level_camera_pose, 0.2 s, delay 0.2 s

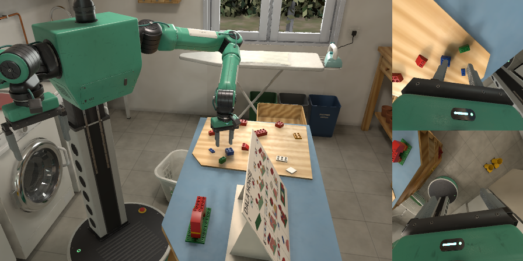R -385 427 672, 0 100 0, -71 0 -71, 110. L 108 752 1181, 0 100 0, -96 0 -26, 49. Base. Camera 840, -1 50 86, 100 2 0
R404607418500600500429500429110 L527688545500600500404500474049 B500500500

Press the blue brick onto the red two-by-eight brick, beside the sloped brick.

L534694554500600500404500473049
